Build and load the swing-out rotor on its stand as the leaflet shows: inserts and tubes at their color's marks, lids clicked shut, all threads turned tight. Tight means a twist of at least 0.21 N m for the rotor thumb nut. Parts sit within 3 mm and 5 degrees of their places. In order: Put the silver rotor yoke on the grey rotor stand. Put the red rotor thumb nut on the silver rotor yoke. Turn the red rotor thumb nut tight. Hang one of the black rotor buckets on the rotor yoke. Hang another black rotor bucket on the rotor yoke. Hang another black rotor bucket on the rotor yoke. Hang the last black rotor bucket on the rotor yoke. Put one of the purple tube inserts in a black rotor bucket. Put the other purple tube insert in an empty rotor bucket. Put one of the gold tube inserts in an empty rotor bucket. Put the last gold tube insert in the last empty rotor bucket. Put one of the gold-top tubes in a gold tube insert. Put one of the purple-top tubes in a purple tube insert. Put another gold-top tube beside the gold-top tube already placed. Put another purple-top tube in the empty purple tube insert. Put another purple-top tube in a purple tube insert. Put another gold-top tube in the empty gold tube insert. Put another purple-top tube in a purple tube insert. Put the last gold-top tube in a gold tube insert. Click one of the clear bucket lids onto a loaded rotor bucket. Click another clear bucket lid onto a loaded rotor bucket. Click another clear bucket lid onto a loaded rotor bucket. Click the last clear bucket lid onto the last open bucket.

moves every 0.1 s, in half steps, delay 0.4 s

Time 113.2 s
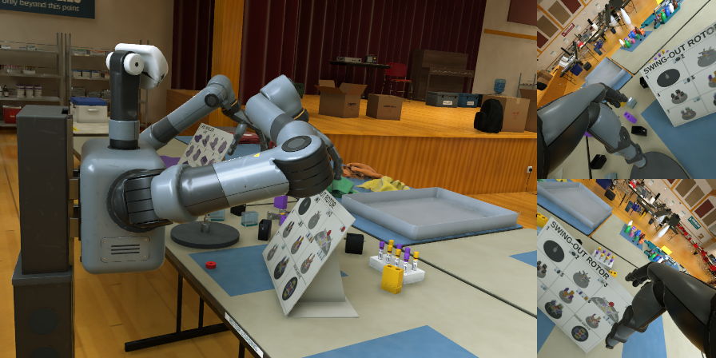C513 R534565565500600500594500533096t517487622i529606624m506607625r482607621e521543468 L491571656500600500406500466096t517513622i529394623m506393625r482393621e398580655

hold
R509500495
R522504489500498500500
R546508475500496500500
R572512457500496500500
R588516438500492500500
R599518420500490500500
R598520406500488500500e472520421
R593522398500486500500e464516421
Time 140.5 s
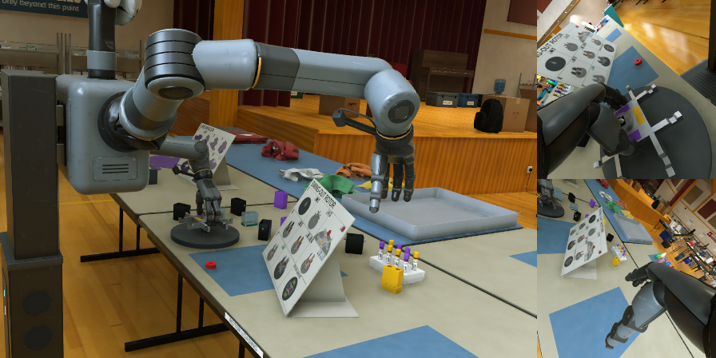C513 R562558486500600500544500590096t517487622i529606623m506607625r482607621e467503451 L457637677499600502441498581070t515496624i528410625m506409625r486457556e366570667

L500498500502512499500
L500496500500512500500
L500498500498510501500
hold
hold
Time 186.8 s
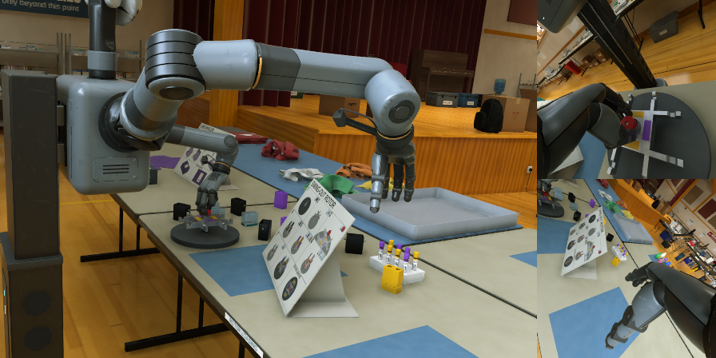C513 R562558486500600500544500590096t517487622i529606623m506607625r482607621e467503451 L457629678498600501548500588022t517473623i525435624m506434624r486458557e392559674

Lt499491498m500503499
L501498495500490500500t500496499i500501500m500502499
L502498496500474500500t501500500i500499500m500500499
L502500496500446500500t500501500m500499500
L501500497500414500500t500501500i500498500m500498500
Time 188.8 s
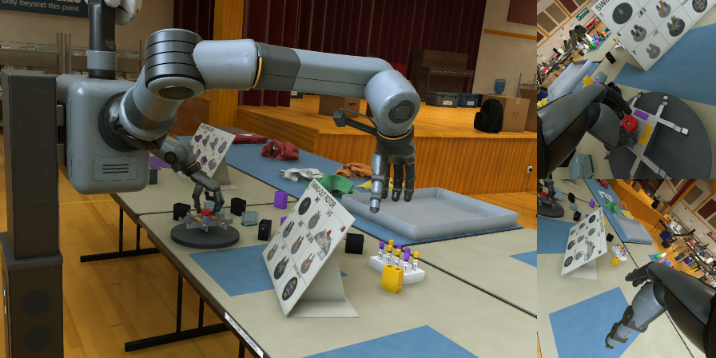C513 R562558485500600500544500590096t517487622i529606623m506607625r482607621e467503451 L458629677499600498400499499034t517478624i526428625m506428624r487460566e354543671

L501500502503392501500
L501500502503392501500
L500500500503392501500
L501500497504396502500e599574464
L501498497502410503500
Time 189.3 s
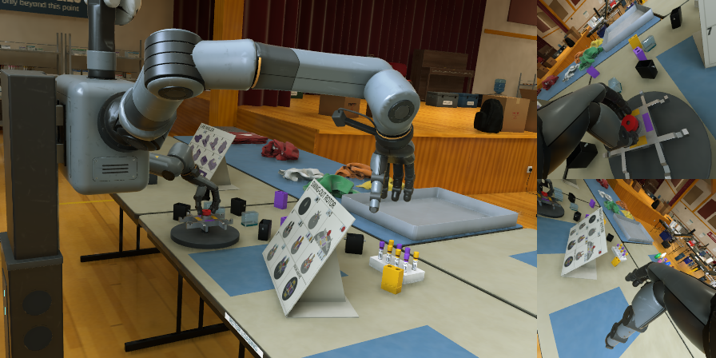C513 R561558485500600500544500590096t517487622i529606623m506607625r482607621e467503451 L457629677502600498434500425034t517478624i526428625m506428625r487460566e348572659

L501498497502434503500
L501500497501464502500
hold
hold
hold
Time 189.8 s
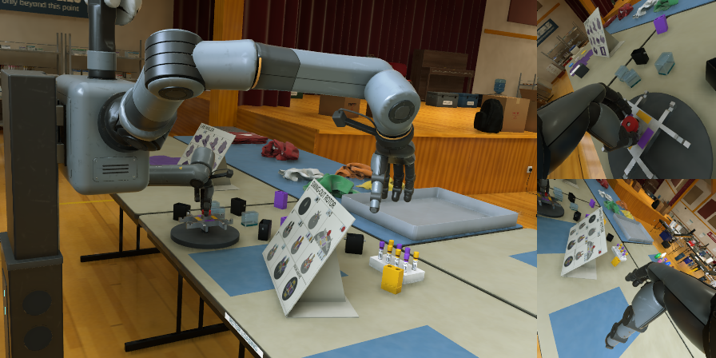C513 R562558485500600500544500590096t517487622i529606623m506607625r482607621e467503451 L457629677502600502524501403034t517479624i526428625m506428625r487460566e373596646

L500500500501502502500t500496500i500503500m500504500
L501500502501506502500t500490500i499509500m500510500
L501500502500518500500t500487500i499512500m500513500
L498500501498536501500t500496499i500503500m500501499
L498502501497570499500t502481494i500505498m500506496r500500498e428458532
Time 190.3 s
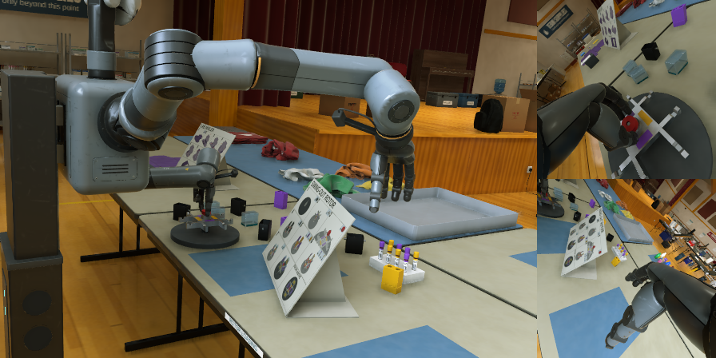C513 R561558485500600500544500590096t517487622i529606623m506607625r482607621e467503451 L457629677502600502529502404034t517479624i526428625m506428625r487460566e375596645

L499502503499600498500t503466486i499512495m500513492r500500497
L499500503499614498500t504459481i499517493m500518491e397412543
L499500503500618500500r500500497
L499500503499618498500t504459481i499519493m500520491r500500497e434384549
L500500504499616498500
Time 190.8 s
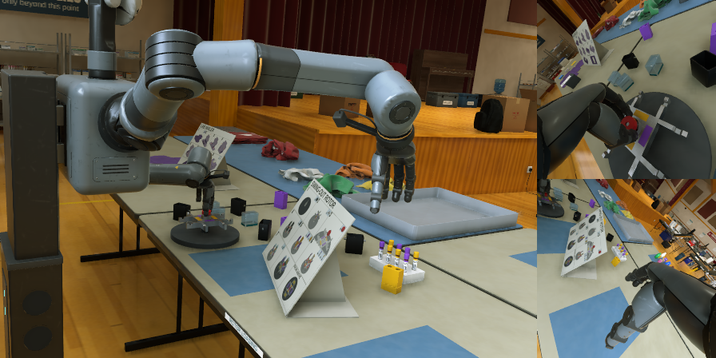C513 R562558485500600500544500590096t517487622i529606623m506607625r482607621e467503451 L458629677501600501489501401023t517474624i525435625m506435624r487460565e366592649

L502500503499598498500r500500497
L501500502499582498500e520390549
L501500502499572498500
L500500504499568498500r500499498
L500500504499566498500
